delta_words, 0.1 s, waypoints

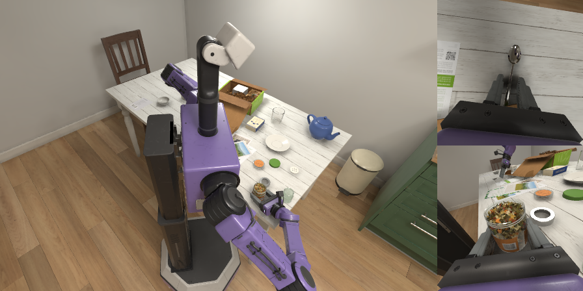R 229 940 633, -48 28 83, 87 -1 50, 63. L -138 948 1179, -41 85 -34, -65 0 76, 30. Base. Camera 966, 3 70 71, 100 -4 0

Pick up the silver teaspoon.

R right 0 tipaway 0 close 12 L right 0 tipaway 0 close 30 B499500500
